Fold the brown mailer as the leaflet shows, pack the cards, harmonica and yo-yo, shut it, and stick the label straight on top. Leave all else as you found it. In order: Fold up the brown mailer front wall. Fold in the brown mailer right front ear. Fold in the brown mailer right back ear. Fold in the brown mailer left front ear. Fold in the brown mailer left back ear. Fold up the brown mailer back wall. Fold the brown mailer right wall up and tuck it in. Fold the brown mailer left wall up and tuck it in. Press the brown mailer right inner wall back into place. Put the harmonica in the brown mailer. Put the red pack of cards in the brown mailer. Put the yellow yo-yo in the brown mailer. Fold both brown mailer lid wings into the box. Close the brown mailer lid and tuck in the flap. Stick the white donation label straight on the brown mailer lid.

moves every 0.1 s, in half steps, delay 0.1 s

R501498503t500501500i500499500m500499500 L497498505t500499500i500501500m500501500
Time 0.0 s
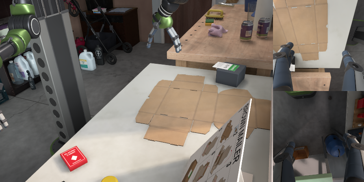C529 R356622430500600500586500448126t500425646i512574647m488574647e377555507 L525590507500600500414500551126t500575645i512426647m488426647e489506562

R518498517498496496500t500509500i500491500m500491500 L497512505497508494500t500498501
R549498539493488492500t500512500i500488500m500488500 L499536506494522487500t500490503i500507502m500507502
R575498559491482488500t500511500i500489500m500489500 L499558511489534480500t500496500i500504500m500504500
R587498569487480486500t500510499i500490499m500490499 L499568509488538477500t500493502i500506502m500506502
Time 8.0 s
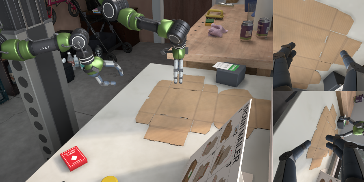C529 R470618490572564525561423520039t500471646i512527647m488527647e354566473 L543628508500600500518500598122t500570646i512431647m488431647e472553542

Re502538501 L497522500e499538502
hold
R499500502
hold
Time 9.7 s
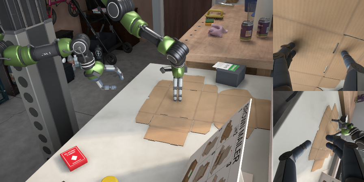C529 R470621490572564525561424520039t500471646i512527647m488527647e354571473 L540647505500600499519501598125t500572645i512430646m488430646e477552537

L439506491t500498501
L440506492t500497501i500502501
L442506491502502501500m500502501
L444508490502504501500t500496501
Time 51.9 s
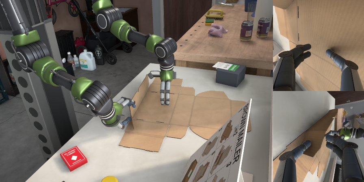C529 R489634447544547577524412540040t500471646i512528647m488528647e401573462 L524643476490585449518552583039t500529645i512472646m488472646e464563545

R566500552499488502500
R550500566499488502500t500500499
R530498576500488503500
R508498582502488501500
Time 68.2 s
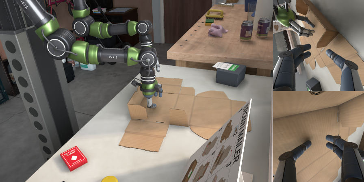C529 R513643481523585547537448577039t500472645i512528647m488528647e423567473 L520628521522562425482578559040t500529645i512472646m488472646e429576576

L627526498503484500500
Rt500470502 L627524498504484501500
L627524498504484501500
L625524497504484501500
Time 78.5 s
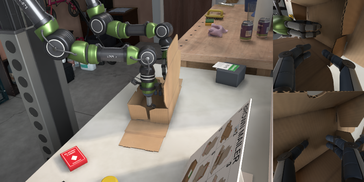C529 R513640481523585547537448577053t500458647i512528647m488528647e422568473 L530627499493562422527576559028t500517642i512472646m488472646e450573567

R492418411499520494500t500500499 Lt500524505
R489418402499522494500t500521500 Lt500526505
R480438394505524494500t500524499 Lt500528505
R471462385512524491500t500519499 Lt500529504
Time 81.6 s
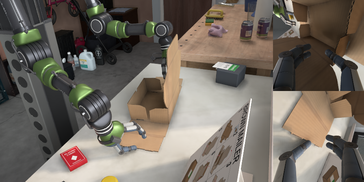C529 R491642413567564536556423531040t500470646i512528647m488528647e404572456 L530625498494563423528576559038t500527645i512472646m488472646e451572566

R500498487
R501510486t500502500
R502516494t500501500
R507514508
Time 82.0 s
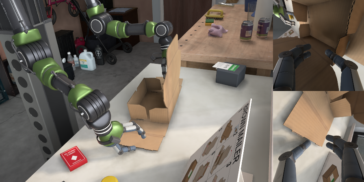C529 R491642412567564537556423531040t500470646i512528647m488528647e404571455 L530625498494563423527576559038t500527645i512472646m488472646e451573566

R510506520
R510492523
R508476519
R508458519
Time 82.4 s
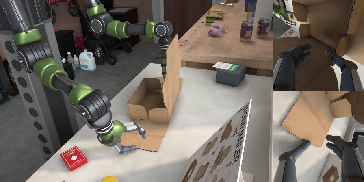C529 R492642413567564536556423531041t500469646i512528647m488528647e404572456 L530625498494563423528576559038t500527645i512472646m488472646e451572566

R509444522
R513436530
R515430539t500502500i500503500m500503500
R519426547506490492500
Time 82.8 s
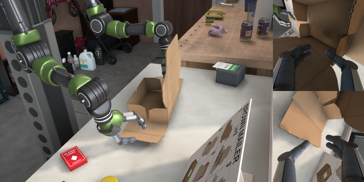C529 R492632416567565536557424531043t500467646i512528647m488528647e402573459 L530625498494563423528575560038t500527645i512472646m488472646e451573566

R520422553511480486500t500500499i500505500m500505500
R522418560515474481500t500499499
R525418569515472481500t500497500i500504500m500504500
R528424582516472482500t500496500i500504500m500503500
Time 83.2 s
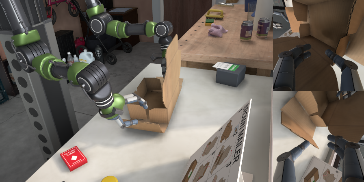C529 R495616426568556548545417533050t500466645i512533647m488533647e401573461 L530625498494563423528576559038t500527645i512472646m488472646e451572566

R531436589516472482500t500495500i500504500m500504500
R529454590518474483500t500495500i500504500m500504500
R525472579518476483500t500495500i500504500m500504500
R505488529515478486500t500494500i500505500m500505500
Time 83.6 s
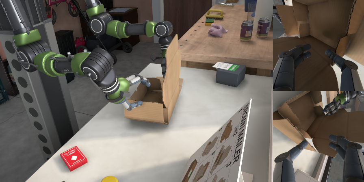C529 R499606441564544563532410531060t500460645i512537647m488537647e401573463 L530625498494563423528576559038t500527645i512472646m488472646e451572566

R484500475511480488500t500494500m500505500
R471516425508482493500t500493500i500505500m500505500
R468530403505484496500t500493500i500505500m500505500
R472550398503484500500t500493500i500505500m500505500
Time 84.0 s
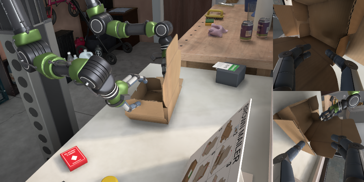C529 R496607435559538571524407529072t500453645i512542647m488542647e403573459 L530625499494563423528576559038t500527645i512472646m488472646e451573566

R475564403500486500500t500494500i500505500m500505500
R479580416499488502500t500495500i500505500m500505500
R482588428499490502500t500498500i500506500m500506500
R488592450498490503500i500505500m500505500
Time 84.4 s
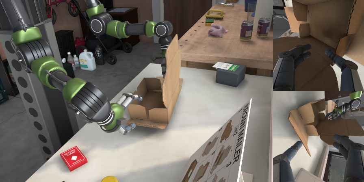C529 R491618419553536576520407530085t500446645i512548647m488548647e409568448 L530625498494563423528575560038t500527645i512472646m488472646e450573566

R495586471498490503500t500501500
R500560487499492502500
R502532497
hold
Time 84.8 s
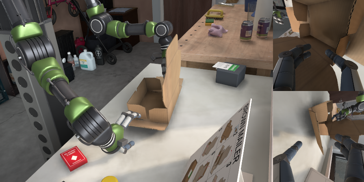C529 R489631414549536579519407531088t500446645i512552647m488552647e415562437 L530625498494563423527575560038t500527645i512472646m488472646e450573566

hold
hold
R507512540t500496500i500504500m500504500
R512524580
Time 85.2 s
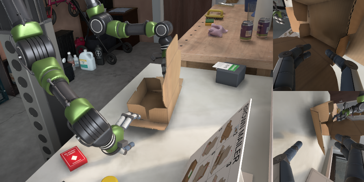C529 R489632415549537579519407532090t500446645i512552647m488553647e415562438 L530625498494563423528576560038t500527645i512472646m488472646e451572566

R518524615499500502500t500497500
R526514621500498500500i500502500
R524500601505498496500
R519488575514498491500
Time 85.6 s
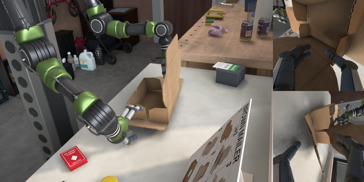C529 R492634434548537580519407531095t500443645i512556647m488555647e410569450 L530625499494563423528576559038t500527645i512472646m488472646e451572566

R511466546525498487500
R505450529535500481500
R506442525540500477500
R509446532541500476500
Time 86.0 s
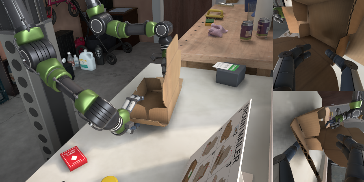C529 R493627441551517584509402515096t500442645i512556647m488555647e409569452 L530625499494563423528575560038t500527645i512472646m488472646e451573566

R511462541537500478500
R512482547531500483500i500498500m500498500
R512516544512500494500t500506501i500497500m500497500
R513542540491500506500t500509501i500495500m500495500
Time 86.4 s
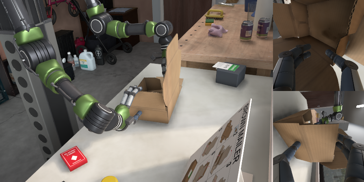C529 R494622447551497586498400498096t500442645i512556647m488554647e409569452 L530625499494563423528575560039t500528645i512472646m488472646e450573566

R513546532475500516500t500510501i500494500m500495500
R514540531466500522500t500508501i500489501m500492501
R515536529463498525500t500504501m500486502
R517536530462496527500t500502501i500478504m500481503
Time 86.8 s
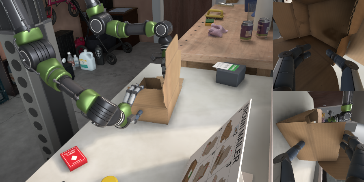C529 R495626450551513585505401512097t500454646i512570643m488567644e407571455 L530625498494563423528575559040t500529645i512472646m488472646e451572566

R517538530462494527500t500502500i500475504m500478503
R517540530462492527500t500502500i500472505m500475504
R519532527465490523500t500507499i500474502m500482501
R516522525463488522500t500511499i500481500m500486500 Lt500532500
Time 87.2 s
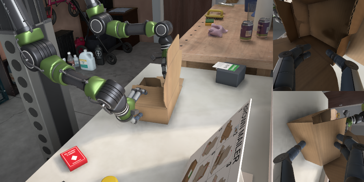C529 R497631454543543580519410538075t500458645i512551647m488548647e406572461 L530625499494563423528575560040t500529645i512472646m488472646e450573566

R513522522465490519500t500511499i500482499m500486499
R511522521467490517500i500486499m500488499
R510524520465490516500t500504500i500492500m500493500
R510526520464490518500t500498501i500497500m500498500
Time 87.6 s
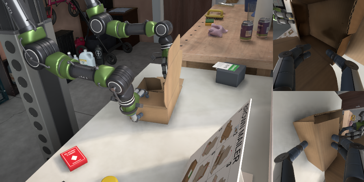C529 R498634456533563571526422557060t500464644i512541646m488541646e408572463 L530625499495564423528575560040t500529645i512472646m488472646e451572566

R508526519462492517500t500494501i500500501m500501500
R508524516464492515500t500496501i500498500m500499500
R506522512465494513500 Lt500531500
R507520508466494515500t500504500m500497500
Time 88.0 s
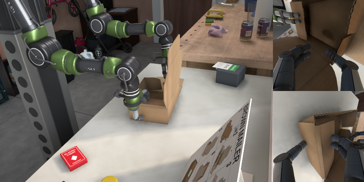C529 R498637458523578557529438573065t500459645i512541646m488541646e410572466 L530625499495564423528575560040t500529645i512472646m488472646e451573566

R506520505468496513500t500507500i500497500m500496500
R506518502468498513500t500507500i500496500m500495500
R506516502469500511500t500506500i500495500m500495500
R506516502469500511500t500505500i500494500m500494500
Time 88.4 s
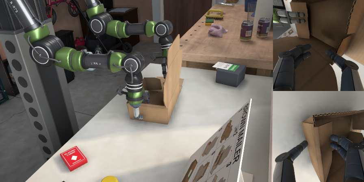C529 R498639458517589543531454583057t500465645i512538646m488538646e412571469 L530625499495564423528575560040t500529645i512472646m488472646e451573566

R506516502470500513500t500504500i500494500m500494500
R504516501470500513500t500504500i500495500m500494500
R506516499472500511500t500505500i500495500m500495500
R504516498472500511500t500505499m500495500 Lt500530500
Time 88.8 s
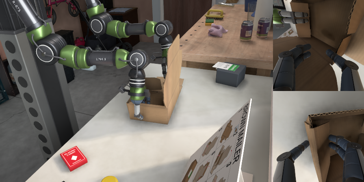C529 R498641458511595529534469589049t500467645i512534646m488534646e414571470 L530625499495564423528575560040t500529645i512472646m488472646e451572566

R504514498470500510500t500505499i500495500m500495500 Lt500530500
R504514498470500510500t500506499i500495500m500494500 Lt500530501
R502512497473500509500t500506499i500494499m500494499
R502512494478500509500t500507499i500494499m500494499
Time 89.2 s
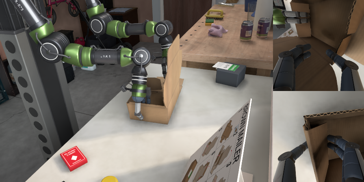C529 R498643458505599511535488593040t500473644i512529646m488529646e418570473 L530625499495564423528575560040t500529645i512472646m488472646e451572566

Rt500508499i500493499m500493499
R502508491496500502500i500493499m500493499
R500504490506500499500t500508498i500492499m500492499
R500502487514500495500t500508498i500492499m500491499
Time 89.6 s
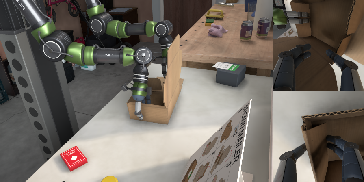C529 R498643457503600508535491593035t500476644i512528646m488528646e419569473 L530625499495564423528575560040t500529645i512472646m488472646e451572566

R498502486518500493500t500508497i500490498m500490498
R499500484520500493500t500509498i500488498m500487498
R499498484520500493500t500509498i500486497m500486497
R499498484520500493500t500509498i500486497m500485496
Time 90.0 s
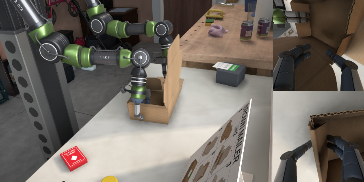C529 R497643456507598520534479592032t500479643i512528647m488528647e416570471 L530625499495564423528575560039t500528645i512472646m488472646e450573566

R500498487519502492500i500485496m500484496
R500498487518502493500t500509497m500484495
R500498487515500494500t500509497i500484495m500483495
R500500487512500494500t500510497i500484495
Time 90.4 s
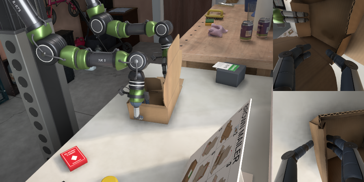C529 R497643456511595529534469589030t500480643i512527647m488528647e414571470 L530625499495564423528575560039t500528645i512472646m488472646e450573566

Rt500510497i500483495m500482495
Rt500511496i500482494m500481494
Lt500531500
Rt500512496i500481494m500480493
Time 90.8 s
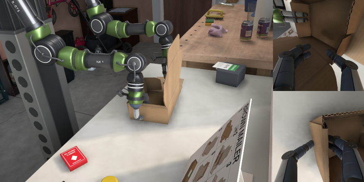C529 R497643455513593533533464587028t500481643i512527647m488527647e413571469 L530625499495564423528575560039t500528645i512472646m488472646e450573566

hold
Rt500513495i500480493m500479492
Lt500532500
Rt500514495i500479493m500478492
hold
Rt500515494i500478492m500477492
hold
Rt500516494i500477492m500476491
hold
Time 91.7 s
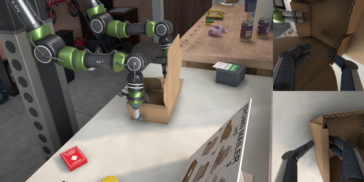C529 R497643455513593533533464587027t500482643i512526647m488526646e413571469 L530625499495564423528575560039t500528645i512472646m488472646e450573566

hold
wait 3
L498504499
L498482499494500508500t500537498i500496500m500496500
L494476501492494517500t500540496i500491500m500491500
